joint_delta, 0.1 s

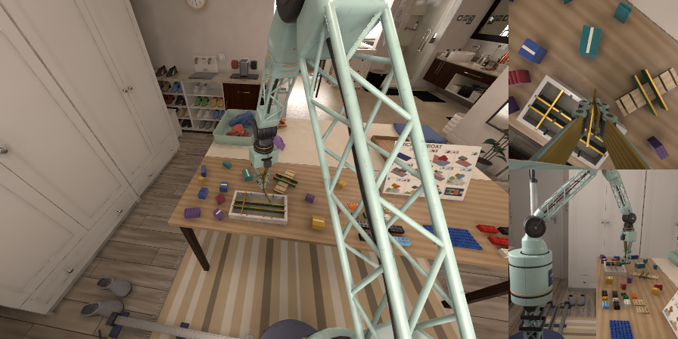R joints -21 42 111 -1 26 -5, 704 261 91, 1 -1 -100, 47 -88 1, 4. Torso joints 147. Base. Camera 63 221 783, 73 10 -67, 13 -99 0

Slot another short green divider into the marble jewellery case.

R466493524512487678496 B500500500
